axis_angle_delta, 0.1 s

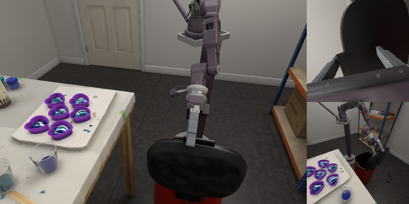R 566 506 861, 59 58 -56, -39 -40 -83, 98. Camera 888 811 1331, -43 -69 -58, -85 53 0

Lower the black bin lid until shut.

position: -1.5 -1.4 0.0; rotation: 0.71 -0.70 0.00 4.6; gripper: 9.8
